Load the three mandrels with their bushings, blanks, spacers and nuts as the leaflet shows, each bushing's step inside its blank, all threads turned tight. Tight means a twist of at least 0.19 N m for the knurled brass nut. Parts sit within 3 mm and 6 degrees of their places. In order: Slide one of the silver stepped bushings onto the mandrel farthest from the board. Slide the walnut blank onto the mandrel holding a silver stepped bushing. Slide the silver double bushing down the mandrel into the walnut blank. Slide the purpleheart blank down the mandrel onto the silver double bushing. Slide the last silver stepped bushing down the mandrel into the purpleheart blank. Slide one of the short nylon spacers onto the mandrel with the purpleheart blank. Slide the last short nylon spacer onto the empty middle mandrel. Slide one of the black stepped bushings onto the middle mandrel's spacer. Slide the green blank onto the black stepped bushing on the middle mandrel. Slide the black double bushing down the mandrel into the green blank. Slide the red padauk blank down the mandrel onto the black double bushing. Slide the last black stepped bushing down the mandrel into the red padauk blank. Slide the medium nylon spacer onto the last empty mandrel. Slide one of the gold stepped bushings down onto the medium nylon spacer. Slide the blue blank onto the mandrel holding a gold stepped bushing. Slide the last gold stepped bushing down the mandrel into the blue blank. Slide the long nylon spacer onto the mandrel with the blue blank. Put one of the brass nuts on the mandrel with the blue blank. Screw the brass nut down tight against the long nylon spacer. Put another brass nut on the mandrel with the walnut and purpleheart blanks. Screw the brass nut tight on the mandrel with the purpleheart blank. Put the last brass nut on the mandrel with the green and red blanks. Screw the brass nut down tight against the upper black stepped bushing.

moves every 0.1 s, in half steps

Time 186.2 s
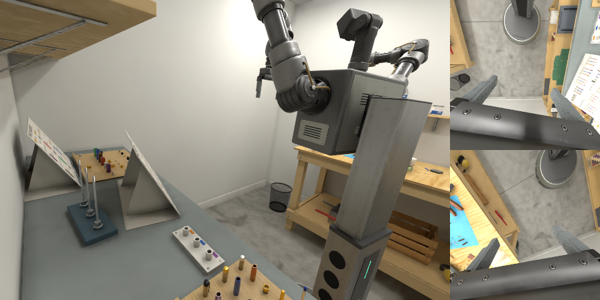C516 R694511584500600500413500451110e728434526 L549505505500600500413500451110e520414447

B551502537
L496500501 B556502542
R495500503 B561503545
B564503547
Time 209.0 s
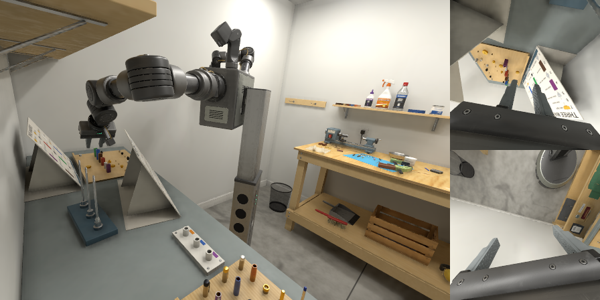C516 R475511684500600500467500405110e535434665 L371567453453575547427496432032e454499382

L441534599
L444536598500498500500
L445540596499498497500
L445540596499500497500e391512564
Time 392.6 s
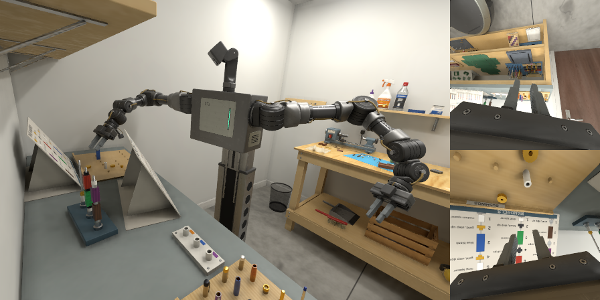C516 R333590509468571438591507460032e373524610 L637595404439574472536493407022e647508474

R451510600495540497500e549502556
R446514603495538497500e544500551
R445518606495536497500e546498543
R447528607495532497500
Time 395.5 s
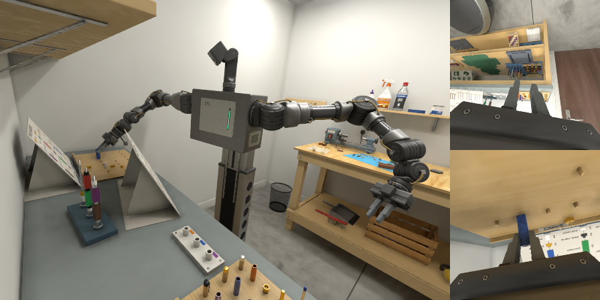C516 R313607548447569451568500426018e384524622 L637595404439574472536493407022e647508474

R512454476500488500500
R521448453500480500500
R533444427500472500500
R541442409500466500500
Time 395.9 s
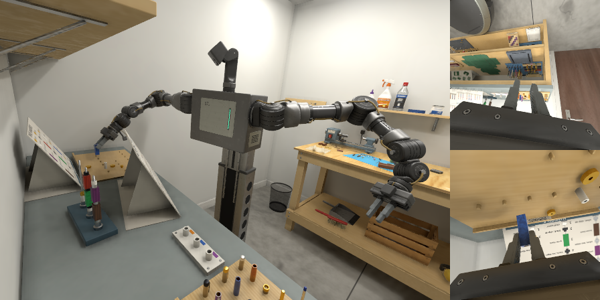C516 R317598540453569446576500434018e385524623 L637595404439574472536493407022e647508474

R545442400498462500500
R545444400498460498500
R548444398498460498500
R550446398498458500500
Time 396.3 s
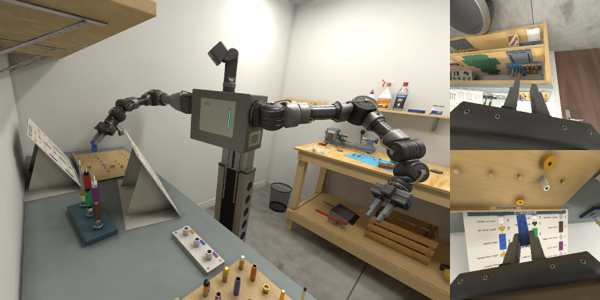C516 R327586518471569434591499459018e379523617 L637595404439574472536493407022e647508474

R550448397496458499500
R550450398496460499500
R549452400498460500500
R549454400498460500500
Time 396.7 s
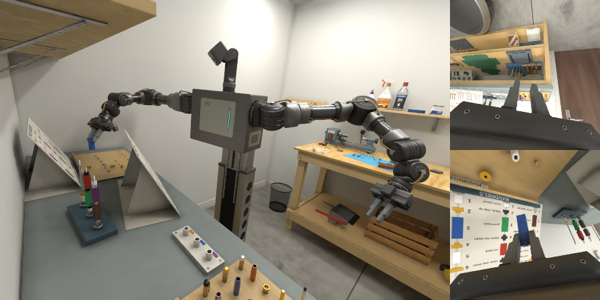C516 R337576498491568427599498486018e371523607 L637595404439574472536493407022e647508474

R549456400498458500500
R551456401498458502500
R551458403500458502500e459486411
R553462403500460502500e460480407
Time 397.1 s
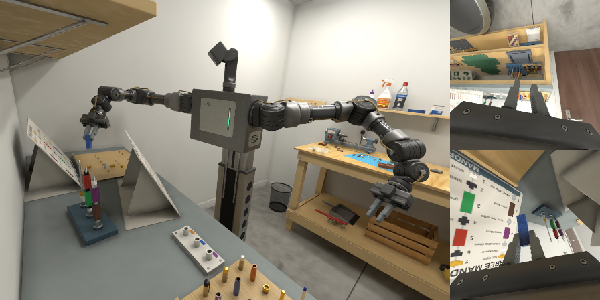C516 R347568479511567427599499514018e362522591 L637595404439574472536493407022e647508474

R553464401500460502500
R553468401502460502500
R554468399502460502500
R554470399502460500500
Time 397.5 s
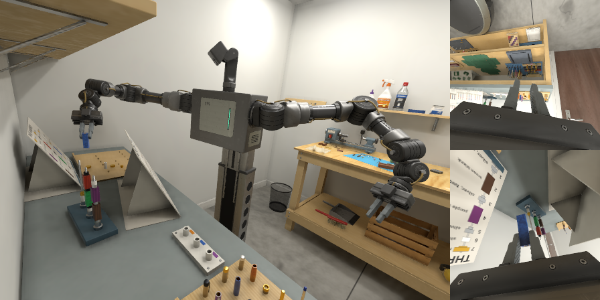C516 R356563462527568432593500537018e355518570 L637595404439574472536493407022e647507474

R554474397502462500500
R554478397502464502500e499468369
R556484396502468502500e510466367
R554488395500470502500
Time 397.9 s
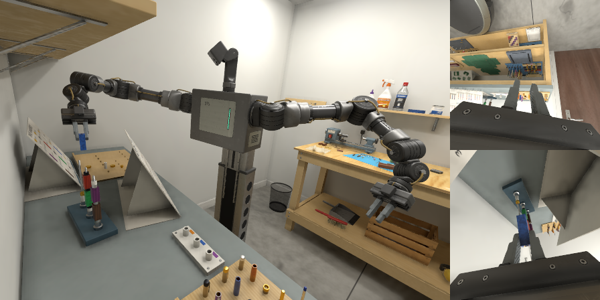C516 R368558439544569443579500561018e354512544 L637595404439574472536493407022e647507474

R554496397500474500500
R551500401500478500500
R541502417500484502500
R531504435500490502500
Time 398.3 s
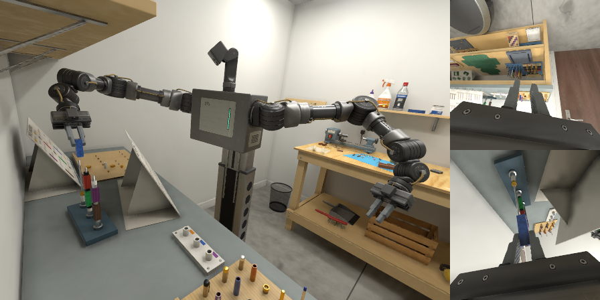C516 R377558421552570450569500572018e360509520 L637595404439574472536493407022e647507474

R517502463
R508502483
R500500498
hold
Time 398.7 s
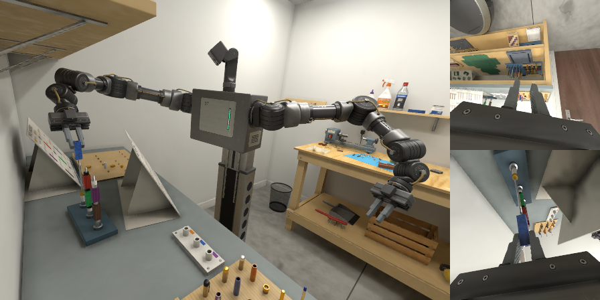C516 R379559418552570451569500573018e363509514 L637595404439574472536493407022e647507474

hold
hold
hold
R500504500
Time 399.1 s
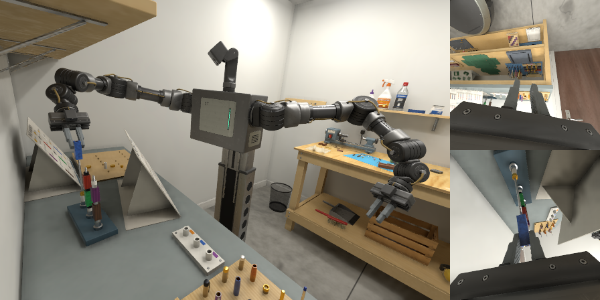C516 R379559418552570451569500573018e363509514 L637595404439574472536493407022e647507474

R500506502
R500510502
R500510500
R500512500
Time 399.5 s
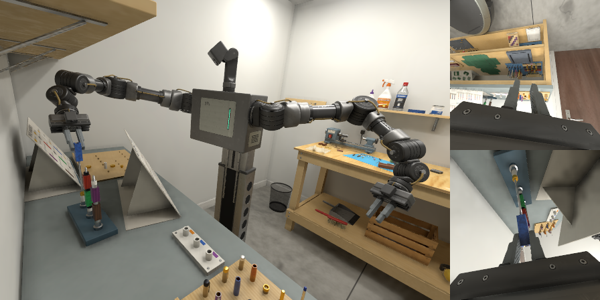C516 R379561418552570451569500573018e362510514 L637595404439574472536493407022e647507474

R500512500
hold
hold
hold
R500518500
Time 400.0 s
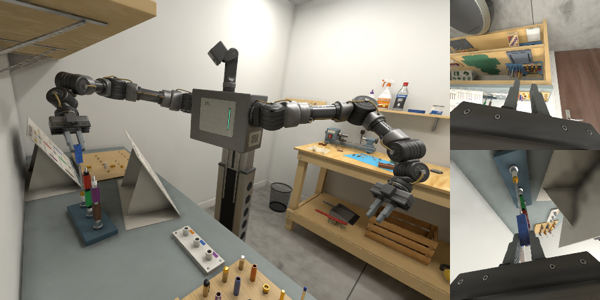C516 R379562418552570451569500573018e362511514 L637595404439574472536493407022e647507474

R500540500
R500570500
R498586500
R498596502
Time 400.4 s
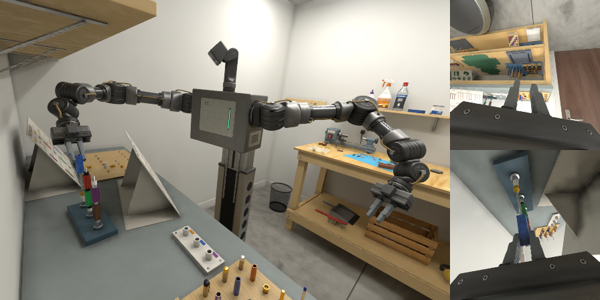C516 R379573418552570451569500573018e362518514 L637595404439574472536493407022e647507474

R500592502
R502574502500500500500e501536496
R500552500
R498532500
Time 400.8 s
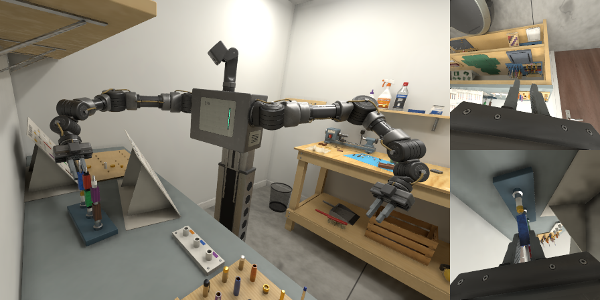C516 R379588418552570451569500573018e362525513 L637595404439574472535493407022e647507474

R500524500
hold
hold
hold
R500502500500500500510
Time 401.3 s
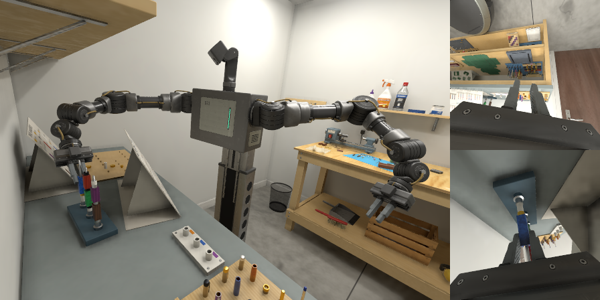C516 R379591418552570451569500573018e362527512 L637595404439574472535493407022e647507474

hold
hold
hold
R497498503
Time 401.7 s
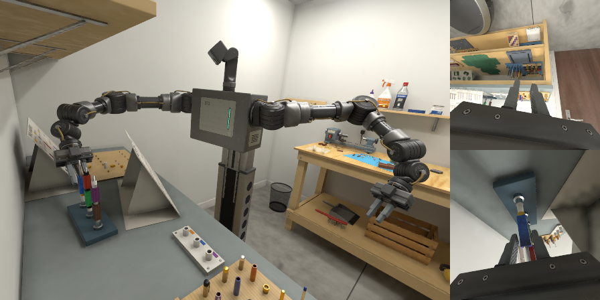C516 R379592418552569451569500573028e362527512 L637595404439574472536493407022e647507474

R487492511
R474486523
R465480535
R462482549500498500500
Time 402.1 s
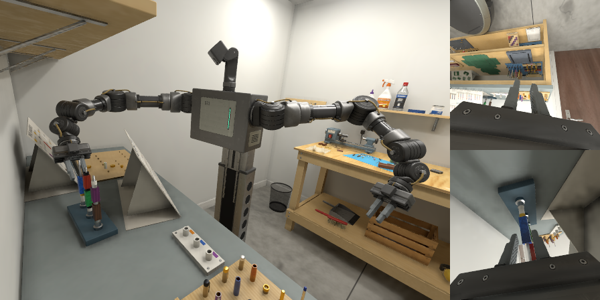C516 R374589423552570451569500573028e361526516 L637595404439574472536493407022e647507474

R463490572
R466500595502496502500
R471508610500494502500
R473514617500492502500
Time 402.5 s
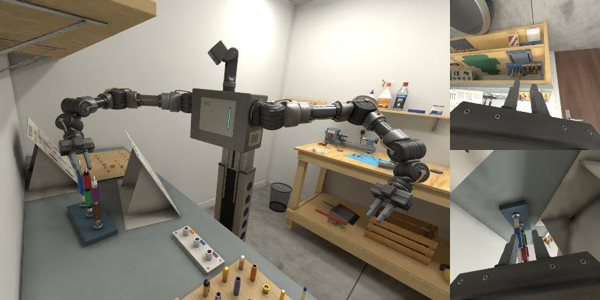C516 R368589441553570452567501575028e356524530 L637595404439574472535493407022e647507474

R477522620500490502500
R479522618501490504500e487492593
R482524617501492504500e493492593
R482522617501494504500
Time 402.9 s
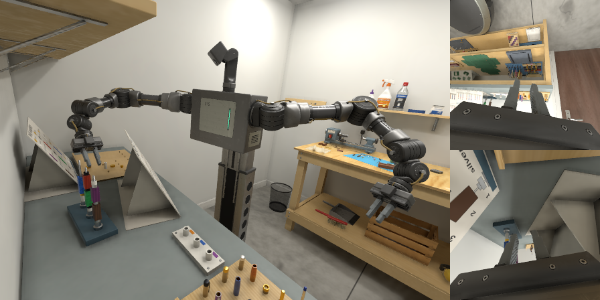C516 R364593464553572455562503578028e353524550 L637595404439574472536493407022e647508474

R484524617503496505500
R486526618505500503500
R488528618507502504500
R492528617507502504500
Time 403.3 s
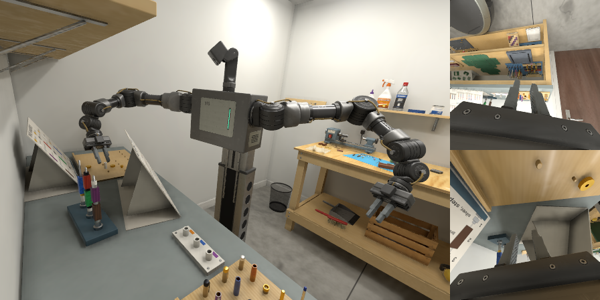C516 R361598484551574457562502578028e355524568 L637595404439574472536493407022e647507474

R496530618507504504500
R500530617507504504500
R504532616507504504500
R510532609505502503500
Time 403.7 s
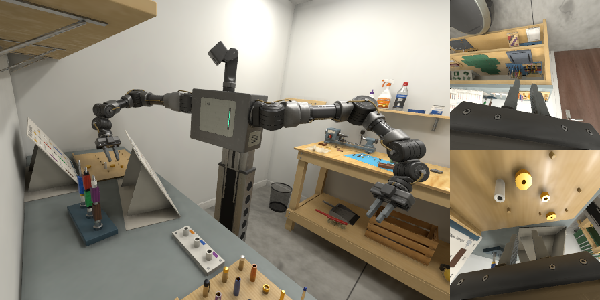C516 R361604510548578459565501576028e359525586 L637595404439574472536493407022e647507474

R514528593
R513522571502500500500
R509514541502500500500
R504506517
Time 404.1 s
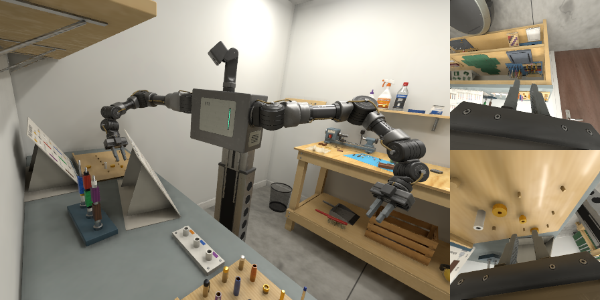C516 R363608522547579460565500576028e364526596 L637595404439574472536493407022e647507474

hold
hold
hold
R500522500
R500542500
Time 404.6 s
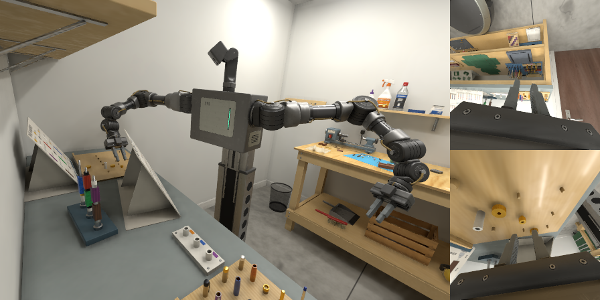C516 R363609522547579460565500576028e364526596 L637595404439574472536493407022e647507474

R500546500
R500532500
R500518500
hold
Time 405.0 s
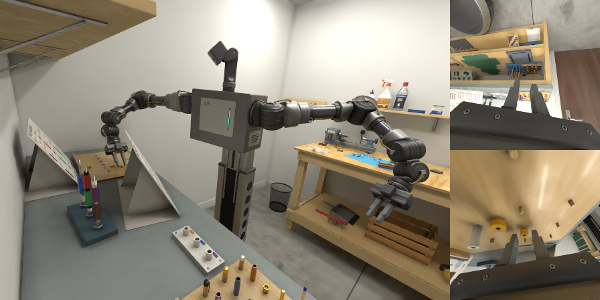C516 R364616522547579460565500576028e363528594 L636595404439574472535493407022e647507474

hold
R500498500500500500481
hold
R500500500
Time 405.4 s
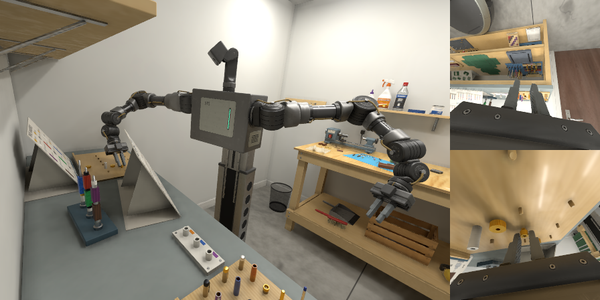C516 R364616522547579460565500576015e363528594 L637595404439574472536493407022e647507474

hold
R500498500
R500484500
R499470496
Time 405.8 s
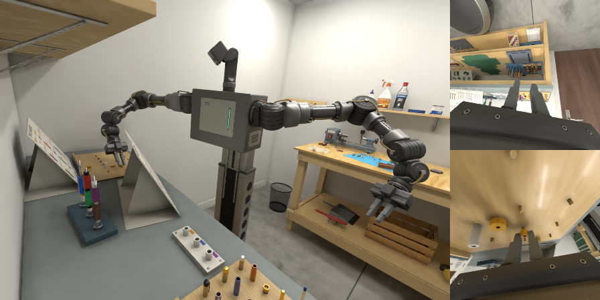C516 R363615522547579460565500576015e363527594 L637595404439574472536493407022e647507474

R497460479
R494456456500500502500
R490448428497500503500
R490444409497500503500e479484450
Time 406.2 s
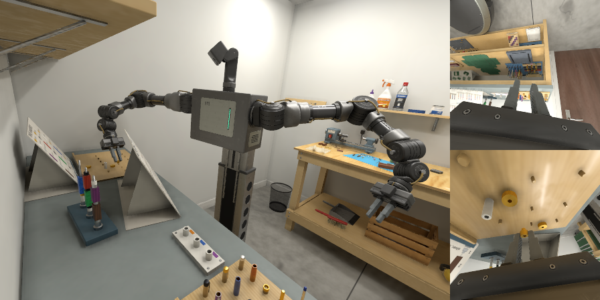C516 R362605512546579459565502576015e362526592 L637595404439574472536493407022e647507474

R495442396494498507500e476478441
R498442393494498509500
R504442394494498509500
R505442395494500509500
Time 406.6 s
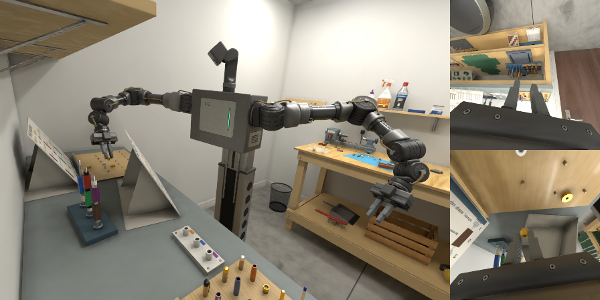C516 R362594492542580457564508577015e357522580 L637595404439574472536493407022e647508474

R509444395494500507500
R514444392495500505500
R518446393
R520448396
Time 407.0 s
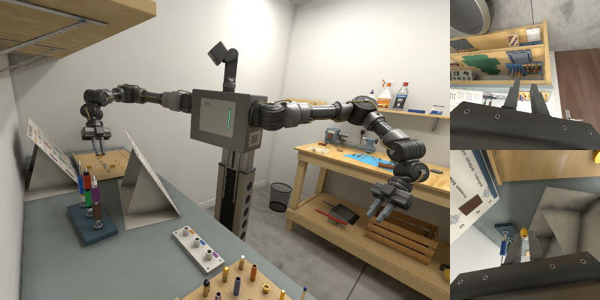C516 R365584471540580455563511577015e354518565 L637595404439574472536493407022e647508474

R524448395500502498500
R526448395503504497500
R528452396504506493500e506470401
R530454394506506491500
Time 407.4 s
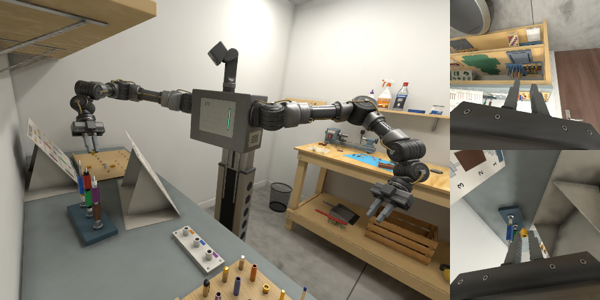C516 R370574451541580456566508575015e354513546 L637595404439574472536493407022e647508474

R532456394506504491500
R535460393506504493500
R535468391504504493500
R534476395503504495500
